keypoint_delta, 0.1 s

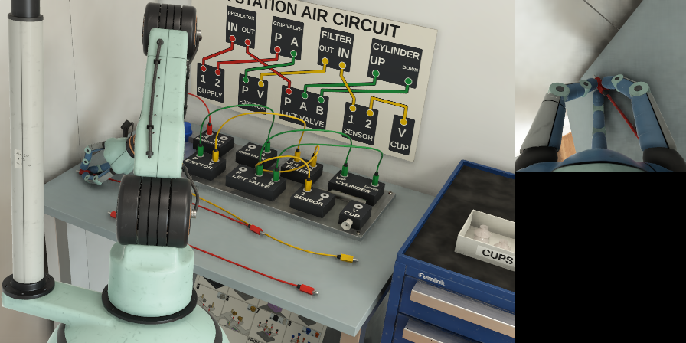R -363 920 1595, -79 57 23, 55 82 -15, 11, tips 0 -13 145, 13 4 145, -14 4 145. Base. Camera 934, 3 49 87, 100 -6 0

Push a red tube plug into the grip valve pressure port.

R499502500507509498495490502t500515492i479491487m521491487 B500500500
